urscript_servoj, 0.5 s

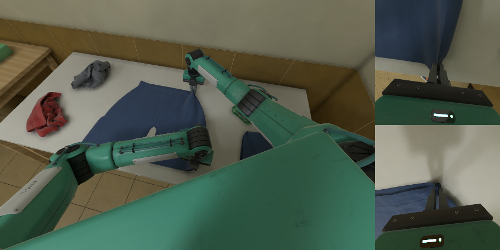R joints 51 19 -41 49 42 -87 49, 743 -290 837, 0 1 -100, -56 -83 -1, 8. L joints 52 0 -94 102 51 -95 68, 326 -137 866, 1 0 -100, -56 -83 0, 5. Torso joints 746. Base. Head -20 57. Camera 122 -26 1523, 51 -19 -84, -34 -94 0
servoj([0.8942, 0.3360, -0.7114, 0.8564, 0.7317, -1.5209, 0.8503]) # right
rq_move(237) # right
servoj([0.9006, -0.0026, -1.6383, 1.7878, 0.8867, -1.6546, 1.1847]) # left
rq_move(243) # left
set_torso([0.746])
set_base([0.000, 0.000, 0.0000])
set_head([-0.3516, 0.9984])

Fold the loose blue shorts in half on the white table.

servoj([0.9194, 0.3348, -0.7060, 0.8876, 0.7338, -1.5707, 0.8685]) # right
rq_move(241) # right
servoj([0.9694, 0.0465, -1.5574, 1.8941, 0.9777, -1.7399, 1.1937]) # left
rq_move(244) # left
set_base([0.000, 0.000, -0.0003])
set_head([-0.3504, 0.9981])
